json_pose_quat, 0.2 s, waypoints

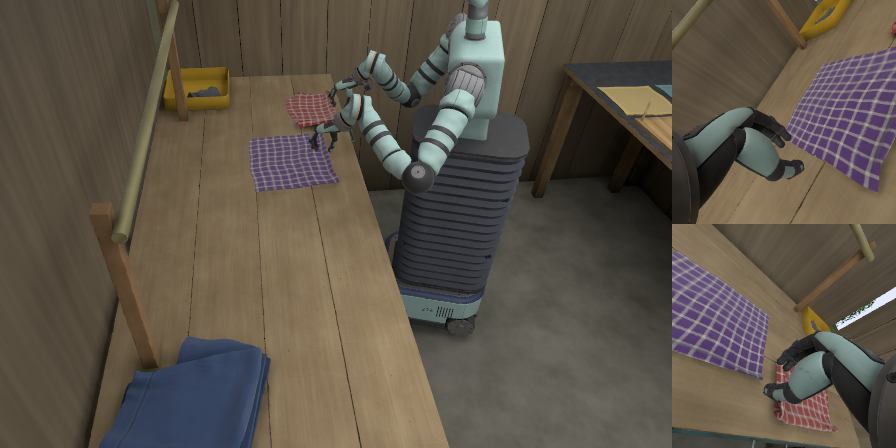R 453 -12 957, 9 0 -100, 100 -1 9, 30, tips 13 18 105, 17 61 105, 4 61 105. L 454 286 956, 8 0 -100, -100 0 -8, 30, tips 13 -18 104, 18 -61 105, 3 -61 105. Base. Camera 172 1713 1893, 12 -75 -66, -98 -19 4
{"right": {"position": [0.453, -0.012, 0.957], "rotation": [0.030, 0.709, 0.704, 0.031], "gripper": 0.030, "thumb": [0.013, 0.018, 0.105], "index": [0.017, 0.061, 0.105], "middle": [0.004, 0.061, 0.105]}, "left": {"position": [0.454, 0.286, 0.956], "rotation": [0.026, -0.706, 0.707, -0.030], "gripper": 0.030, "thumb": [0.013, -0.018, 0.104], "index": [0.018, -0.061, 0.105], "middle": [0.003, -0.061, 0.105]}, "base": [0.000, 0.000, 0.000]}

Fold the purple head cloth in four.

{"right": {"position": [0.454, -0.012, 0.957], "rotation": [0.031, 0.709, 0.703, 0.032]}, "left": {"position": [0.455, 0.285, 0.956], "rotation": [0.027, -0.706, 0.707, -0.031], "gripper": 0.031, "middle": [0.004, -0.062, 0.105]}, "base": [-0.024, 0.121, -0.212]}
